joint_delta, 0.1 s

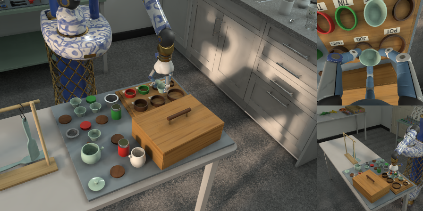R joints -57 61 -38 82 42 52 -48, 515 302 111, 1 -1 -100, 58 82 0, 47, tips 0 -32 146, 27 16 146, -28 16 146. Torso joints 591. Base. Camera 1551 -264 979, -68 36 -64, 43 90 6

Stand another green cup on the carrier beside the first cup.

R439500500511507494551485t500506498i491496497m508496498
